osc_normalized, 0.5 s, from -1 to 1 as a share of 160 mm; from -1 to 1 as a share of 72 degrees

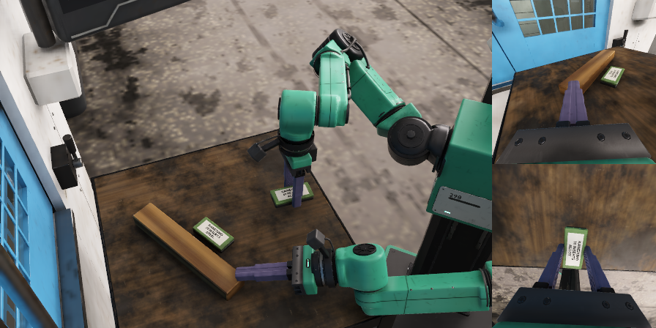R 257 -391 50, 1 -1 -100, -74 -67 0, 39. L 473 -403 41, 35 -91 -23, -93 -36 0, 0. Camera 901 -151 847, -61 -33 -72, -44 90 -4

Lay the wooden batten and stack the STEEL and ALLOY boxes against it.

[0.523, -0.445, 0.092, 0.010, 0.002, -0.486, 0.27, 0.000, 0.000, 0.000, 0.000, 0.000, 0.000, 0.99]
